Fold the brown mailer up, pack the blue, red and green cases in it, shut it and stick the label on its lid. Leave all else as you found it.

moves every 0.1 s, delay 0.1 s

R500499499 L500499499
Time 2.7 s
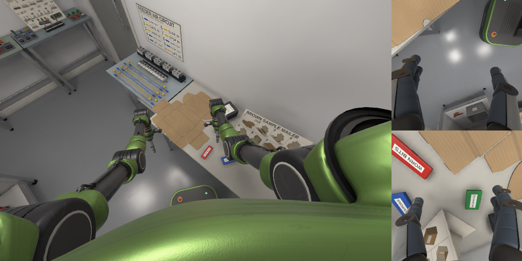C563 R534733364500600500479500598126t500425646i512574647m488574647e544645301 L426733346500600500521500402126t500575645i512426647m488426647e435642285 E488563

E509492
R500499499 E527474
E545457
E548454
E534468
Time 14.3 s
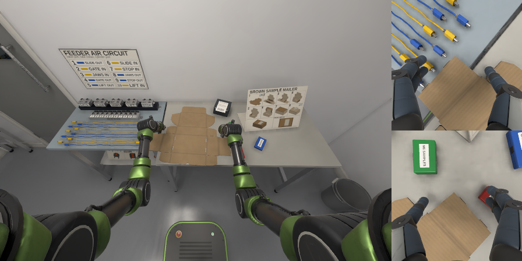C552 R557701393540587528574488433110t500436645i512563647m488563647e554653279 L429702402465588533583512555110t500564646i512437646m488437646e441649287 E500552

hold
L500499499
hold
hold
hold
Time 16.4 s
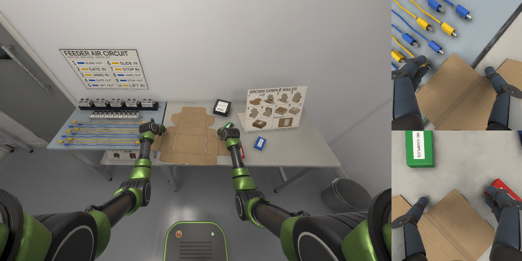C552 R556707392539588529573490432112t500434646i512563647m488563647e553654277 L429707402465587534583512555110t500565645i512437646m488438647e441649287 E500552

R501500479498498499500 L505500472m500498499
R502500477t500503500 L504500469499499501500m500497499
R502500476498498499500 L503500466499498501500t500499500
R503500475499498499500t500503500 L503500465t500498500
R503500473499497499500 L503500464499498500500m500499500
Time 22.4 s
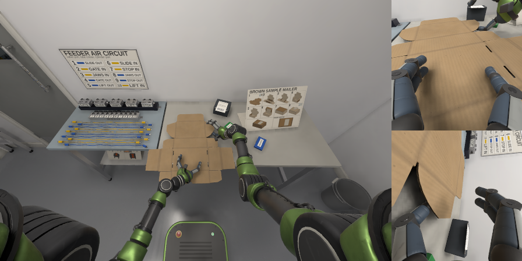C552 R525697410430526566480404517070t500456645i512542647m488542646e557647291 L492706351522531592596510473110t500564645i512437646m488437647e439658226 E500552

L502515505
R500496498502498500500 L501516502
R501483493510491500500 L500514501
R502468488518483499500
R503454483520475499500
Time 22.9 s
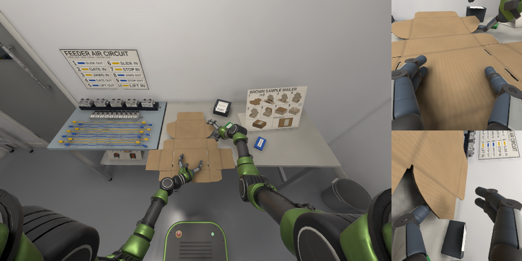C552 R525695410427523564479403510071t500455645i512542647m488542646e558647292 L493709354524529593596508473110t500564645i512437646m488436646e441659230 E500552

R504447479517471498500
R504445473513469497500
R503447466510470496500t500504500 Lm500502501
R502453458506473495500
R501461451504476494500 Lt500502500
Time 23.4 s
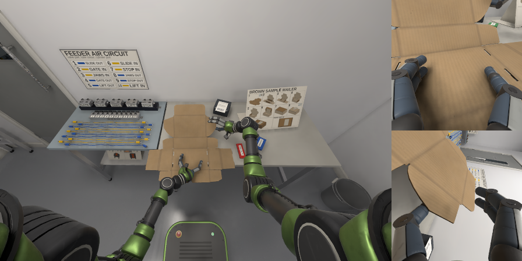C552 R526674399407515535477404481072t500454645i512542647m488542646e561648291 L493709354524529593596508473110t500563645i512437646m488436646e440659230 E500552

R500470446502480494500t500505500 Lt500502501
R499478442501483493500 Lm500503501
R498488440500486492500
R497498439501487491500t500504500 Lt500502500
R495509441502489490500
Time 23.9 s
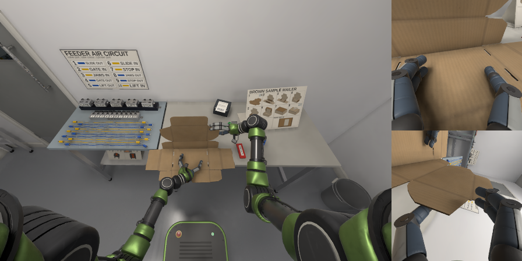C552 R526663375404524511473408472069t500456645i512542647m488542646e561652283 L493709354524529593596507473110t500564646i512437646m488436646e441659230 E500552

R494518445503491490500
R493525454503493490500 Lt500502499m500503501
R493530463503494491500
R493533472503495491500t500499500
R492534479502497492500t500497501i500500501 Lt500503499
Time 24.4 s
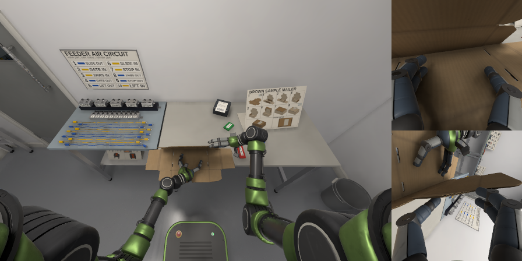C552 R524671355407537502465414463065t500461645i512544645m488542646e558658267 L493709354524529593596508473109t500563646i512437646m488436646e440659231 E500552

R491527488501499493500t500495501
Rt500494501i500494503 Lt500505499m500505501
Rt500494500i500490503 Lm500507502
Ri500488503 Lt500507499
Rt500496500i500485503 Lt500508498m500508502
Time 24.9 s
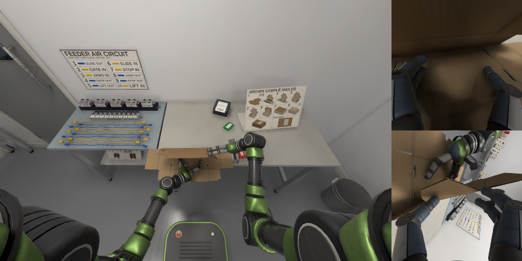C552 R523678350409542499462417460074t500457646i512552645m488542646e556659260 L492709355524529593596507473108t500561646i512437646m488434646e440659231 E500552

Rt500499500i500492503 Lt500509498m500509502
Rt500506500i500501500m500497500 Lm500509502
Rt500501500i500502499m500501500
Rm500501500 Lt500507498
R502495504499501502500
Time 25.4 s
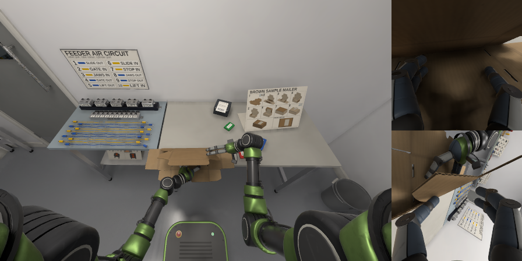C552 R522679350410544501460417461069t500457646i512543647m488542647e557659259 L493709354523529593596508474110t500563646i512437646m488436647e441659231 E500552

R504480514498502505500t500498499
R507467525496504509500 Lt500508498m500508501
R509462537495505511500
R509466545495506512500 Lm500509501
R508473552496506512500
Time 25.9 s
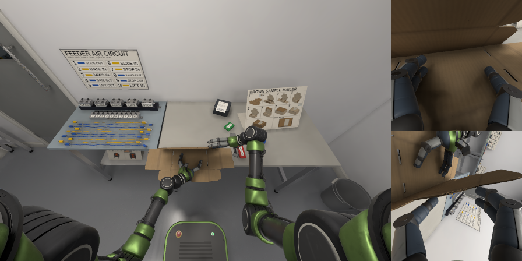C552 R524668360406533504467411467071t500455645i512543647m488543646e559656270 L493709354523529593596508474110t500563645i512437646m488436646e441659231 E500552

R507482556496508511500t500501501 Lt500509498m500509502
R506492558497510510500
R509501556498511508500 L502507496
R519507551500510507500 L502497494m500509502
R532510544500509505500 L502487487m500509502
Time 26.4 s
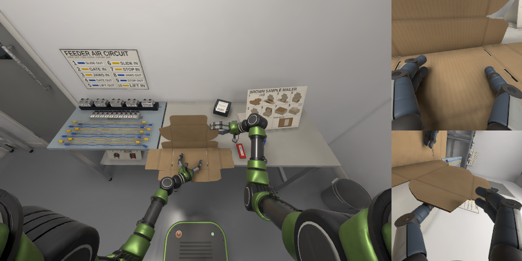C552 R527663380403521513476407474070t500456646i512543647m488543646e562651284 L493709354523529593596508474111t500565646i512437646m488438647e441659230 E500552

R544510533500507503500 L501480473
R545507521 L500477467t500499500m500501500
R532504510501503500500 L500484472t500494501m500494499
Lt500493501m500493498
Lt500495501m500494499
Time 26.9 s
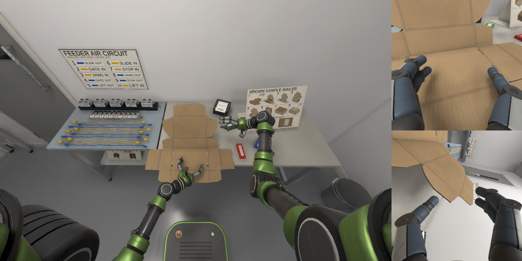C552 R541666391404517520478406475070t500456646i512543647m488543646e568645292 L493702344522531592596509474112t500568644i512437646m488441648e436657220 E500552

hold
hold
hold
hold
hold
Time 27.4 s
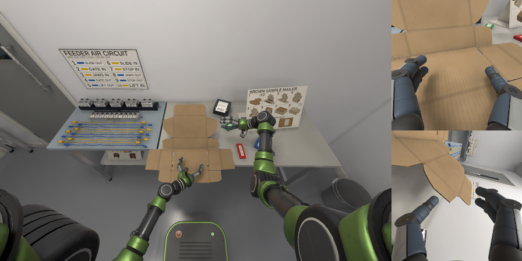C552 R542667392404518521477406475070t500456646i512543647m488543646e568645292 L493702344522531592596509473110t500564645i512437646m488437647e436656219 E500552

R499500498
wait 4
L499500499
R500500499e500496500 Le501497502
Re500491500 Le502492504
Re500486500 L500500499e502488506
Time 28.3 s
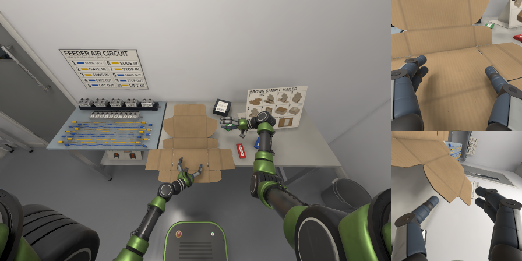C552 R542667392404518521477406475070t500456646i512543647m488543646e568645292 L493703344523531592596509473110t500564645i512437646m488437647e436656219 E500552

Re500482500 Le503484507
Re500478501 L500501499e503481508
Re500475501 Le504478510
Re500473502 Le504477511
Re501472502 Le504476512
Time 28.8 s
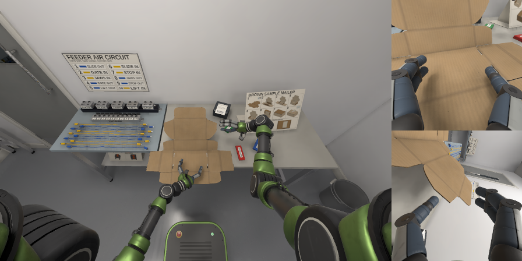C552 R542674392404517521478406475070t500456646i512543647m488543646e568645292 L493710344523531592596509473110t500564645i512437646m488437647e437657222 E500552

Re501472503 Le504477512
Re501472503 Le504477512
Re501474504 Le504479512
R500499498e501477504 L500499499e504482511
Re501481504 Le503485509
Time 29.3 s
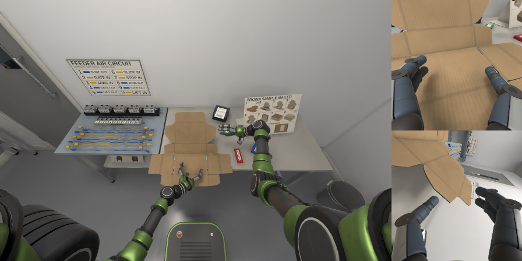C552 R542685392404517521478406475070t500456646i512543647m488543646e569645293 L493720344522531592596509473110t500564645i512437646m488437647e438658226 E500552

hold
hold
hold
R499498499
hold
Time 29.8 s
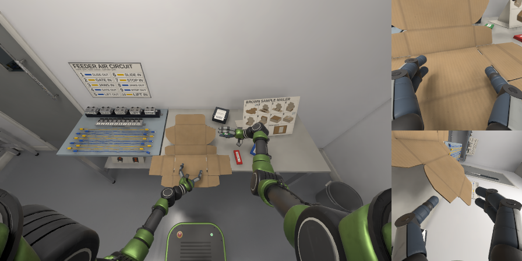C552 R542689391404518521477406475070t500456646i512543647m488543646e569644294 L493725344522531592596509473110t500564645i512437646m488437647e439659228 E500552

L499499499
hold
hold
R494503494492510504500t500494500i500506500m500506500 L496495490501506511500t500493500i500506500m500505500
R488507490483520509500t500485500i500514500m500515500 L492491480502513522500t500487500i500513500m500511500
R483511486476528512500t500478500i500522500m500522500 L488489472501518531500t500487500i500513500m500511500
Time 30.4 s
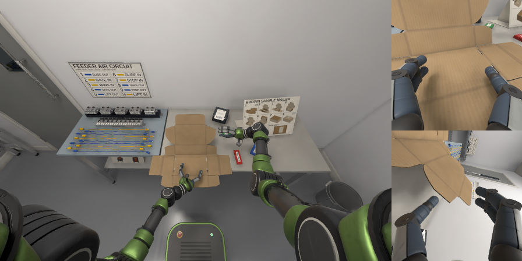C552 R541690391405517525478404480076t500453646i512546647m488546647e567647290 L492724342524532592594515470104t500561645i512440646m488440647e438658225 E500552

R481512486474530513500t500481500i500520500m500519500 L485489469500519535500t500487500i500512500m500511500
R480514486473530513500t500488499 L484491468498519536500t500487500i500513500m500511500
R480515487473530513500i500505499 L482493468496519537500t500489500i500512500m500512500
R480516487472531512500m500502500 L482495468496519537500t500495500i500505500m500510500
R480516487472531512500 L482498467497518537500t500497500i500504500m500505500
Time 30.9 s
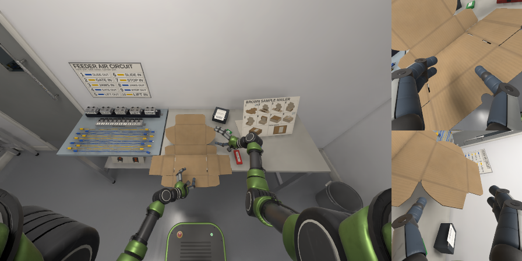C552 R534695387417516554494402519119t500431646i512568647m488567647e562654277 L488720331530544585570550449068t500542645i512458646m488456647e436655216 E500552

R480516486472531511500 L482501468499518537500t500498500m500501500
R480516485472530511500 L482505471501517537500t500492500i500506500m500504500
R480516484472530511500 L482510476505516538500t500497500i500502500m500503500
R481516484472531511500 L483514482508514537500t500501500i500499500m500501500
R481516484472531511500 L486520493508511530500i500498500
